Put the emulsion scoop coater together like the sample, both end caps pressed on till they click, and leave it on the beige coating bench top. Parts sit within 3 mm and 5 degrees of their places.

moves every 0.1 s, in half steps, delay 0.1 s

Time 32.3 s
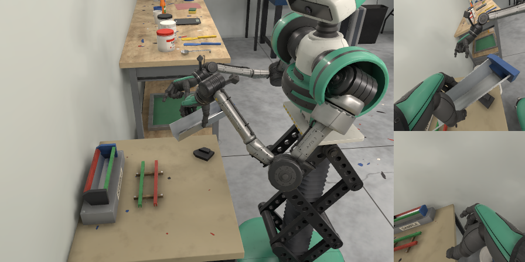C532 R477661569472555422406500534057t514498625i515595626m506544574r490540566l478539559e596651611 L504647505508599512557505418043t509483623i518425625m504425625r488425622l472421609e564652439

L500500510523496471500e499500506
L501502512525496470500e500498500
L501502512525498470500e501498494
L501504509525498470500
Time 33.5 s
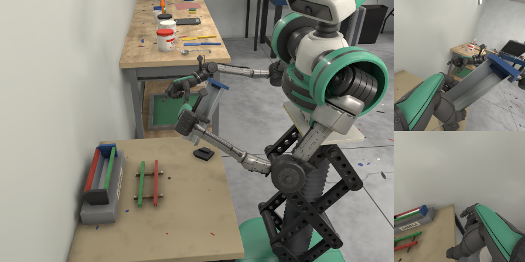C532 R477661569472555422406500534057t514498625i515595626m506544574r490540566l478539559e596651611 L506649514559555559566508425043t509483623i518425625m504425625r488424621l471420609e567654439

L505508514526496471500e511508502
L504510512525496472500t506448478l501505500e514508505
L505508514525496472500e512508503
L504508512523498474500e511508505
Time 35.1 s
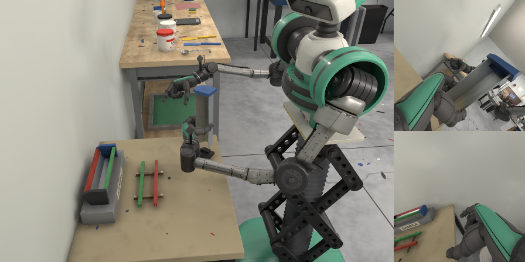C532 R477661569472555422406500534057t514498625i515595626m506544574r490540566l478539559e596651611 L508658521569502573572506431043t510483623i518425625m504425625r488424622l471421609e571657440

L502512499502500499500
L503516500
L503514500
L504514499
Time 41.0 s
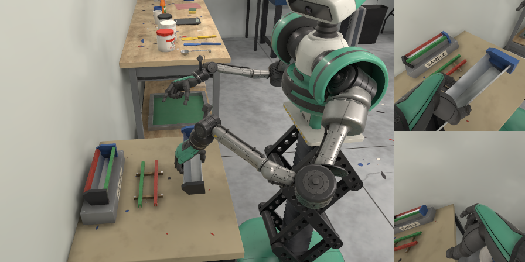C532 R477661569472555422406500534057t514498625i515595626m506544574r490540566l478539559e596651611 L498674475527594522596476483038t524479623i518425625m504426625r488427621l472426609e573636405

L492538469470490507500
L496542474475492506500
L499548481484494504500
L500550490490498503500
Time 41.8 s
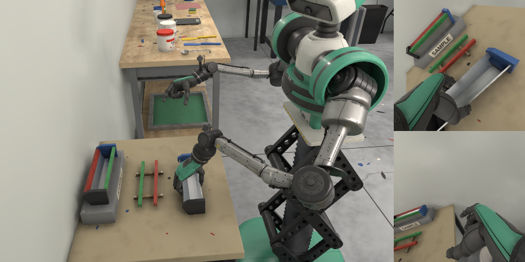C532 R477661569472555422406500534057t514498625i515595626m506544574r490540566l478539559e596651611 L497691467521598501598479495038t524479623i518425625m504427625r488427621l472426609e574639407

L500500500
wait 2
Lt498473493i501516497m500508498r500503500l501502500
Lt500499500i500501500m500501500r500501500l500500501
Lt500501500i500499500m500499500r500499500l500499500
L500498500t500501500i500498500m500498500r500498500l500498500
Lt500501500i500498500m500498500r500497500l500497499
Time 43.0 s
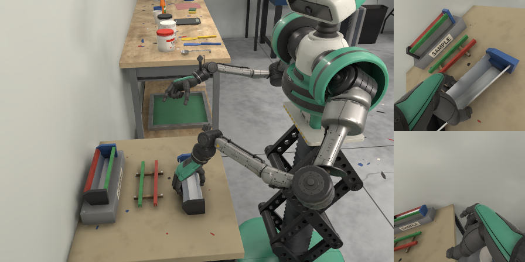C532 R477661569472555422406500534057t514498625i515595626m506544574r490540566l478539559e596651611 L497691468521598501598479495054t523487623i519417625m504419625r487420622l472418609e574639407

L498496501t494508501i501493500r500491500
L497486500i501501500l500497499
L494476499t498501500
L493464500
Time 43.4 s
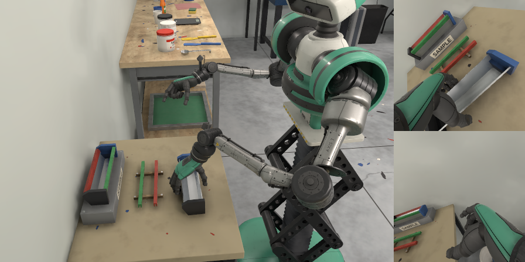C532 R477661569472555422406500534057t514498625i515595626m506544574r490540566l478539559e596651611 L496688467521598501598479495075t516498624i521407625m504409625r487408622l473407608e573639407

L493458500
L490454500e485484496
L492460499e485484496
L494476499
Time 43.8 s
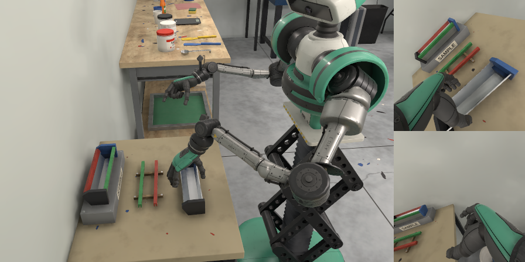C532 R477661569472555422406500534057t514498625i515595626m506544574r490540566l478539559e596651611 L494680467521598501598479495075t516498624i521408625m504408625r487408622l472407608e571636407

hold
Lt499500500
hold
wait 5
L476496515502500503500t500494500i500507500m500506500r500506500l500505502
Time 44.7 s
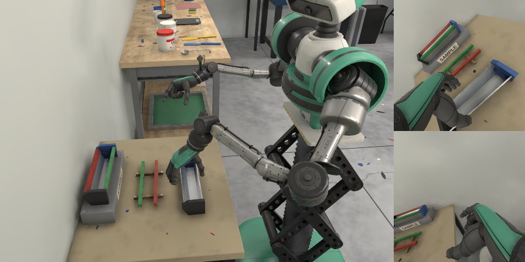C532 R477661569472555422406500534057t514498625i515595626m506544574r490540566l478539559e596652611 L494678467521598501598479495075t515498624i521408625m504408625r487408622l472407608e570635407

L451494531505500506500t500488500i500512500m500511500r500511500l500511502
L430492543507500510500t500488500i500513500m500512500r500512500l500512501
L421492547507500513500t500489500i500512500m500512500r500512500l500510500
L416490548507500513500t500490500i500512500m500512500r500512500l500509499
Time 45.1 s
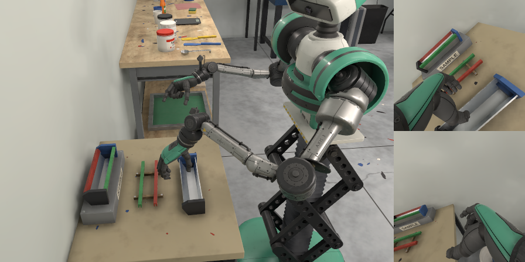C532 R477661569472555422406500534057t514498625i515595626m506544574r490540566l478539559e596652611 L482677474516599505599484494052t515487624i521421625m504420625r487419622l473419610e564636413

L416490548507500513500t500491500i500510500m500511500r500510500l500510500
L417490550508500514500t500492500i500505500m500505500r500505500l500504500
L419492548508500514500t500497500i500503500m500503500r500503500l500504500
L426498544507498513500t500497500i500501500
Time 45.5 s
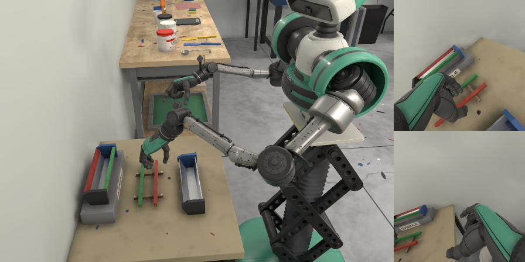C532 R477661569472555422406500534057t514498625i515595626m506544574r490540566l478539559e596652611 L464675485508599510600493493030t515477624i521431625m504431625r487430622l472428609e554636425

L434506538505498511500t501494498i500504499m500503499l500502500
L451522528506500508500t500499500i500501500m500501500
L470536517505500506500t500500501i500499500
L487540507t499502501
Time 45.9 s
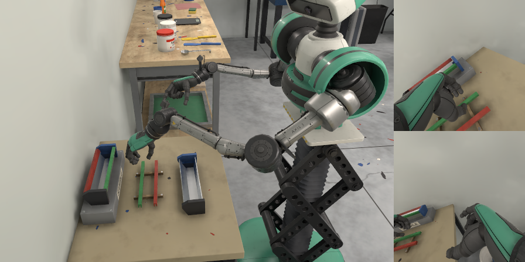C532 R477661569472555422406500534057t514498625i515595626m506544574r490540566l478539559e596652611 L452678493502599514600499493025t515473624i521434625m504433625r487432622l472430609e547634437

L497534500m500499500
L500518497
L502506499
hold
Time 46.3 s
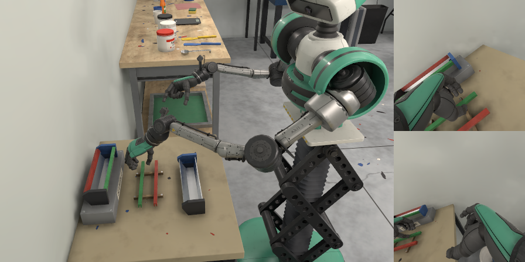C532 R477661569472555422406500534057t514498625i515595626m506544574r490540566l478539559e596652611 L451683493501599515600500493027t515474625i521432625m504432625r487432622l472430609e548636439

hold
hold
L499516498497500500500t500494500i500504500m500505500r500505500l500505500
L498534497496500498500e497496510
L499536498i500504500m500505500r500505500l500505500
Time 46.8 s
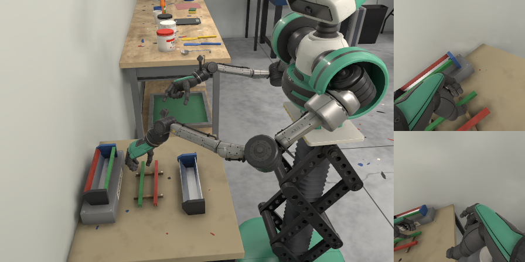C532 R477661569472555422406500534057t514498625i515595626m506544574r490540566l478539559e596651611 L451686493501599513600500494023t515472625i521434625m504434625r487434622l472432609e548636439

L500526500t500495500i500504500m500505500r500505500l500506500
L501516502t500495500i500504500m500505500r500505500l500506500
Lt500495500i500504500m500505500r500505500l500506500
Lt500495500i500504500m500504500r500505500l500506500
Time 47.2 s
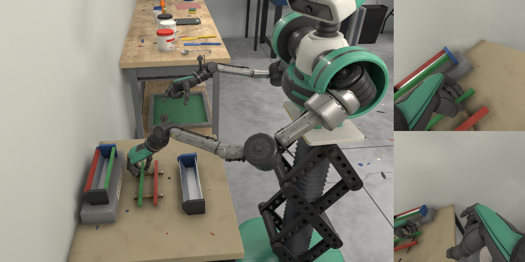C532 R477661569472555422406500534057t514498625i515595626m506544574r490540566l478539559e596651611 L450690493501599513600500494011t515466625i521439625m504440625r487440622l472440609e547636441

Lt500497500i500504500m500504500r500505500l501506500
Lt500497499i500501500m501500500l501502500
Lt501492497i500503499m500501500
Lt501486495i500505498m500502499
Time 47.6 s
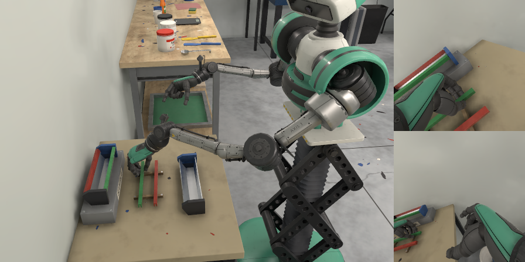C532 R477661569472555422406500534057t514498625i515595626m506544574r490540566l478539559e596651611 L450690493501599513600500493008t515465625i521440626m504443625r487445622l473445609e547636441

Lt501485495i500507498r500502499
Li499508497m500504498r501503499
L502504499
hold
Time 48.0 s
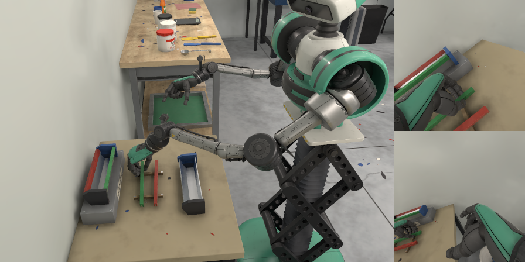C532 R477661569472555422406500534057t514498625i515595626m506544574r490540566l478539559e596651611 L450690493501599513600500493006t515463624i521440625m504443625r488446622l473444609e547636441

Lm500503499r500502499
L502500499
L504484499
L507462500501500502500
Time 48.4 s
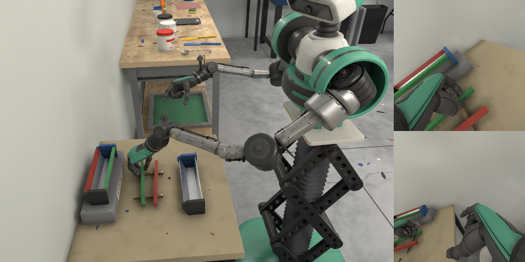C532 R477661569472555422406500534057t514498625i515595626m506544574r490540566l478539559e596651611 L451690493501599513600499493006t516463624i520440625m504443625r488446622l473444609e547636441

L524440500498502511500
L548430498492500520500
L574438496488500528500
L594452497488500531500
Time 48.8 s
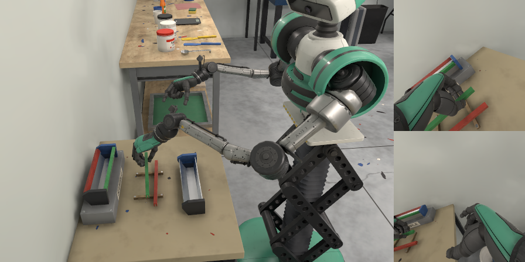C532 R477661569472555422406500534057t514498625i515595626m506544574r490540566l478539559e596651611 L457678492491599510599510493006t516463624i520440625m504443625r487446622l473444609e551638433

L606472497489500530500e568526434
L611486497491500526500e570522440
L611498497492500523500e571520449
L611502497491500521500e570518457
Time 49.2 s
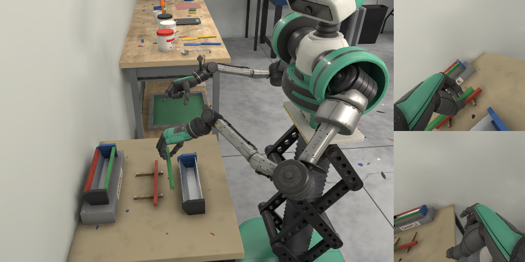C532 R477661569472555422406500534057t514498625i515595626m506544574r490540566l478539559e596651611 L479672491470595503595530492006t516463624i520440625m504443625r488446622l473444609e565643420

L603504495492500520500e568514464
L594508497493500517500t499486495e561510471
L578512498495500514500
L560518498495500511500
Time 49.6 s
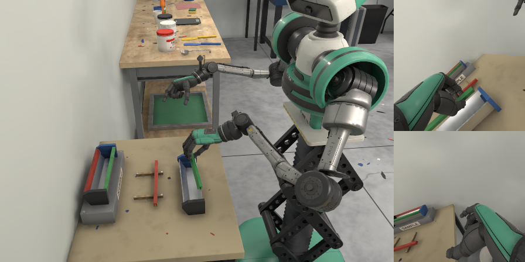C532 R477661569472555422406500534057t514498625i515595626m506544574r490540566l478539559e596651611 L499673490456590498590543490006t515463624i520440625m504443625r488446622l473444609e579646412

L533524498497500507500
L512528499
L502520499
hold
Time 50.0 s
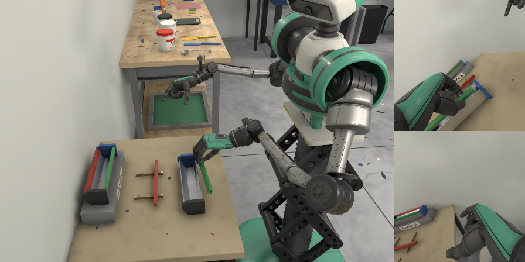C532 R477661569472555422406500534057t514498625i515595626m506544574r490540566l478539559e596651611 L505678489453588497588547490006t515463624i520440625m504443625r487446622l473444609e586647410

hold
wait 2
L500502503496502501500
L497504507494506502500
L497506507494506502500
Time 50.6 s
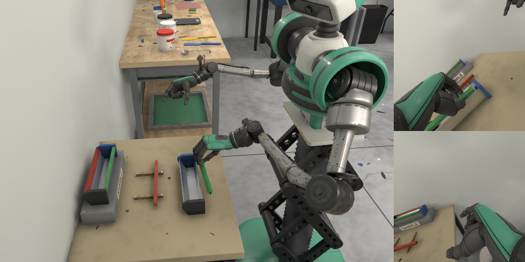C532 R477661569472555422406500534057t514498625i515595626m506544574r490540566l478539559e596651611 L505678490452588496588547489006t515463624i520440625m504443625r487446622l473444609e586648410

L497506507494504502500
L496506505
L495508504498502501500
L496510501
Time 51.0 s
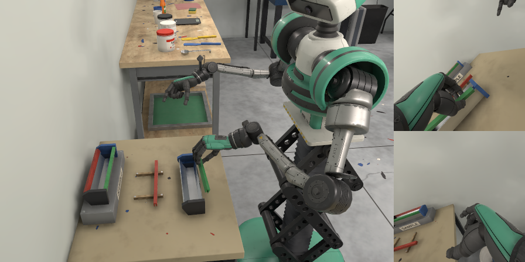C532 R477661569472555422406500534057t514498625i515595626m506544574r490540566l478539559e596651611 L504680491451587495587547484006t515463624i520440625m504443625r487446622l473444609e585648411

L496508501
L497506500
L497504500
L494502499
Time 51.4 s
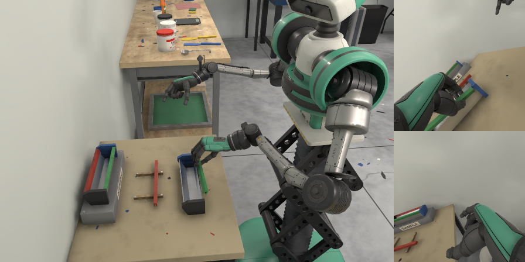C532 R477661569472555422406500534057t514498625i515595626m506544574r490540566l478539559e596651611 L503682491451587495586548484006t515463624i520440625m504443625r487446622l473444609e585648411

L492502499500500497500t499487495i500509497
L490502500502498486500
L490502500503496473500
L491502501503496466500e467492509
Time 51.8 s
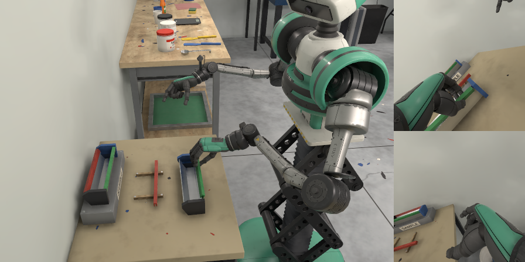C532 R477661569472555422406500534057t514498625i515595626m506544574r490540566l478539559e596651611 L502682491453588495587546484006t515463624i520440625m504443625r487446622l473444609e584648412

L491500501504496465500e463490510
L493500500507496465500
L494500499509498469500
L496502498512500482500
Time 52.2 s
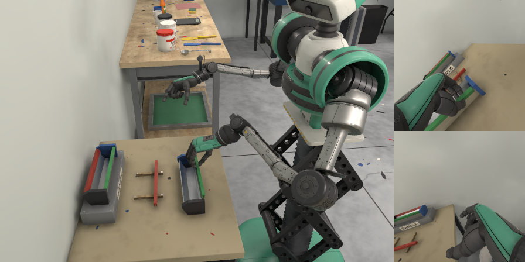C532 R477661569472555422406500534057t514498625i515595626m506544574r490540566l478539559e596651611 L501683491478598497597521488006t515463624i520440625m504443625r488446621l473444609e577647414

L498504497514500495500
L501506494516502501500
L502504496514502502500
hold
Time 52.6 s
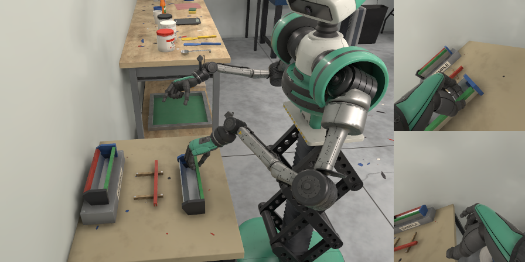C532 R477661569472555422406500534057t514498625i515595626m506544574r490540566l478539559e596651611 L501684491486599507598515490006t515463624i520440625m504443625r488446621l473444609e578646412

L500500500503500500500
hold
hold
hold
Lt499493498i500504499m500502499r500501500
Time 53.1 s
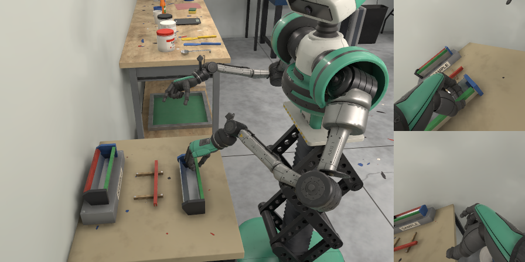C532 R477661569472555422406500534057t514498625i515595626m506544574r490540566l478539559e596651611 L501684491486598510598515490006t515463624i520440625m504443625r488446621l473444609e579646411

Lt499500500i500501500m500501500r500501500
L500498500t500501500i500499500m500499500r500499500l500499500
Lt500501500i500498500m500498500r500498500l500498500
Lt500502500i500498500m500497500r500497500l500497500
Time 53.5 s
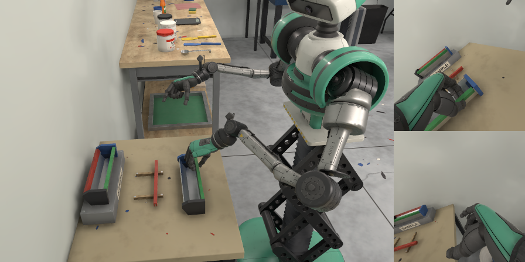C532 R477661569472555422406500534057t514498625i515595626m506544574r490540566l478539559e596651611 L501684491486598510598515490009t515465624i521439625m503442625r487446622l473444609e579646411

L500494500t500502500i500497500m500497500r500497500l500496500
L503476498t500509500i500492500m500492500r500490500l500489500
L503454498i500494500r500489500l500491500
L489436498500500497500i500497500m500494500r500491500l500492500
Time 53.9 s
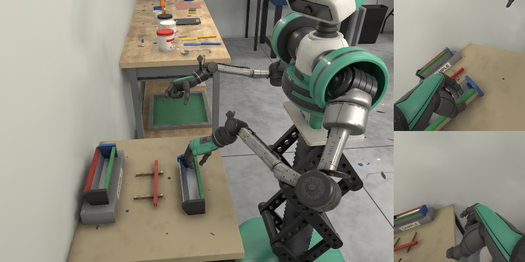C532 R477661569472555422406500534057t514498625i515595626m506544574r490540566l478539559e596651611 L501681491486598511598515490020t515470625i521433625m503436625r487439622l473436610e579645411

L471432501501500494500r500495500l500496500
L436456504501498492500r500498500e445484523
L407486508502498489500
L393504508503498488500m501500500
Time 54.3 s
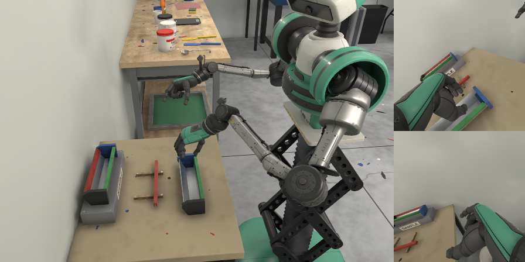C532 R477661569472555422406500534057t514498625i515595626m506544574r490540566l478539559e596651611 L492670491490599511599511491027t515474624i521432625m503432625r487432622l473430610e571642413

L394510510505498489500
L401516510505498489500
L411522507503498490500
L436534504503498493500
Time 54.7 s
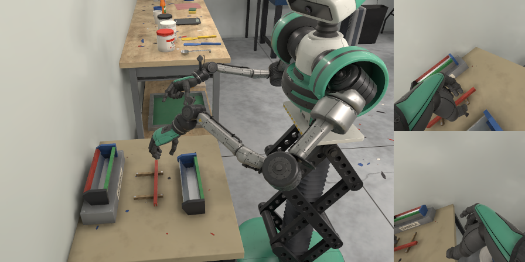C532 R477661569472555422406500534057t514498625i515595626m506544574r490540566l478539559e596651611 L471673493499599514600502492027t515474624i521432625m504432625r487432622l473430610e558640424

L461544501
L483546500500498500500
L494538499
L500522500
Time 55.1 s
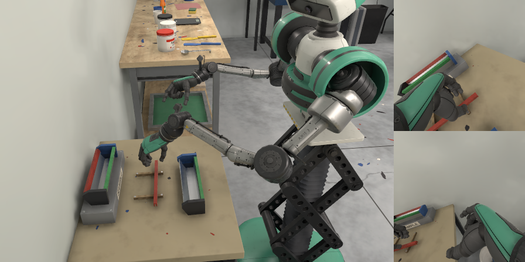C532 R477661569472555422406500534057t514498625i515595626m506544574r490540566l478539559e596651611 L463682494502599514600499493027t515474624i521432625m504432625r487432622l473430610e554639432

hold
hold
hold
hold
L502516499t500495500i500505500m500504500r500505500l500505500
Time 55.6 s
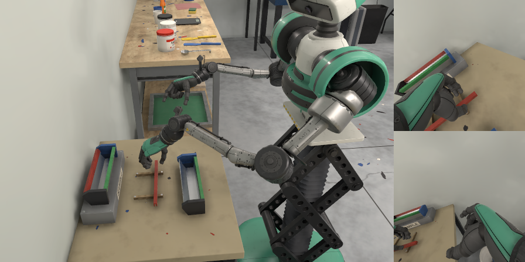C532 R477661569472555422406500534057t514498625i515595626m506544574r490540566l478539559e596651611 L463683494502599514600499493027t515474624i521432625m504432625r487432622l473430610e554640432

L502532499
L500536500498500501500t500495500i500506500m500504500r500505500l500505500
L500528500t500495500i500506500m500504500r500505500l500506500
L500516500t500496500i500506500m500504500r500505500l500506500
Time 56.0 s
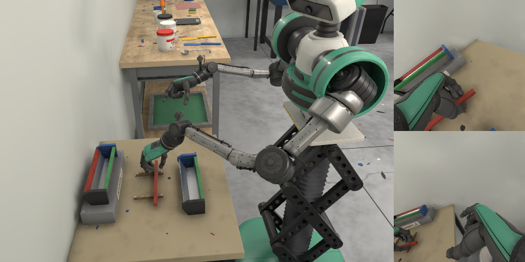C532 R477661569472555422406500534057t514498625i515595626m506544574r490540566l478539559e596651611 L463689494501599513600500493017t515469624i521438626m504436625r487437622l472435610e555642433

Lt500496500i500506500m500504500r500505500l500506500e498496494
L502502499t500495500i500506500m500504501r500505500l500506500
Lt500500499i500501500m500504501r500505500l500506500
Lt500500499m500504500r500505500l500505500
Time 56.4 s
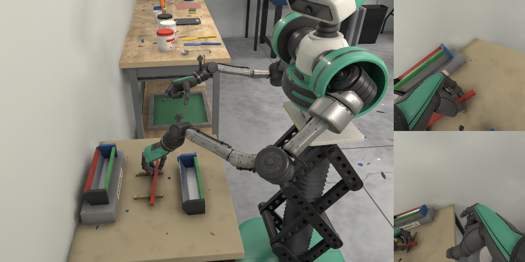C532 R477661569472555422406500534057t514498625i515595626m506544574r490540566l478539559e596651611 L463690494501599513600500493009t515466625i521443626m504441625r487443622l472443610e555642433

Li500500499m500505500r500501500
Lm500505500
Li500502499m500499500r500501500
Lt501493499i500505499m500500499
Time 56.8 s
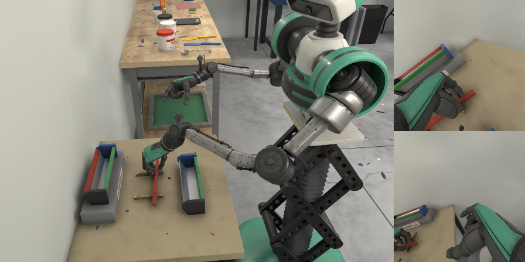C532 R477661569472555422406500534057t514498625i515595626m506544574r490540566l478539559e596651611 L463690494501599513600500493009t515468624i521443626m504445625r487445622l472447610e555641433

Lt501488497i500507498m500501499r500502499
Lt501485495i500508497m500503499r501503499
hold
L500498500t501486496i499509497m500504499l500501500
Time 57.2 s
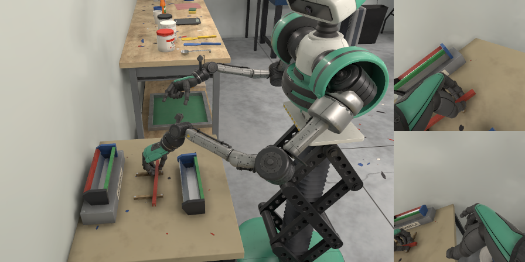C532 R477661569472555422406500534057t514498625i515595626m506544574r490540566l478539559e596651611 L463690494501599513600500493006t515466624i521444625m504445625r488447622l472447610e555642433

L500484500r500502499
L503466500500500497500
L506442498499502496500
L516428496495502494500
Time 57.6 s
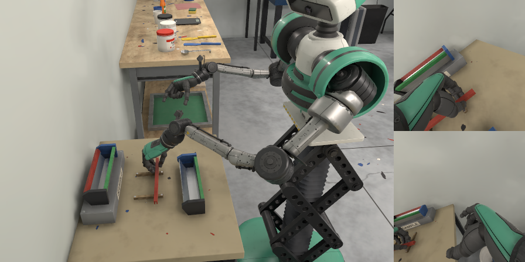C532 R477661569472555422406500534057t514498625i515595626m506544574r490540566l478539559e596651611 L464686494502599513600499493006t515466624i521444626m504445625r488447622l472448610e554641432

L537430490493502490500
L556444485492502486500
L565470480491502484500
L565492480492502486500
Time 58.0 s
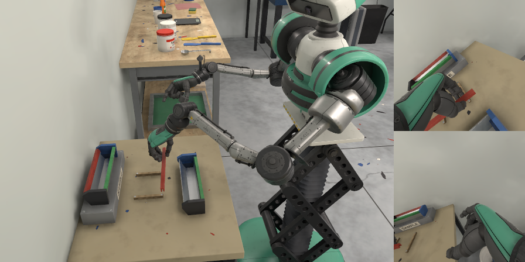C532 R477661569472555422406500534057t514498625i515595626m506544574r490540566l478539559e596651611 L473673491510599508599491492006t515466624i521444626m504445625r488447622l472448610e554638428

L556510482493502490500
L542518487494502492500
L524526492
L510526497
